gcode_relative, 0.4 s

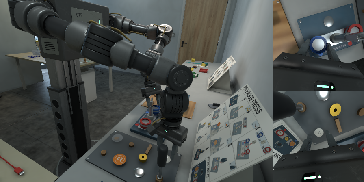R 652 -208 43, 0 0 -100, -97 26 0, 46. L 507 66 57, 36 -21 -91, -50 -87 0, 56. Base. Camera 724 -625 451, -40 83 -38, 89 45 3

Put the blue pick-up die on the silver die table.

T2 G91 G1 X0.0 Y-0.3 Z-5.4 A0.0 B0.0 C0.0 S47.4
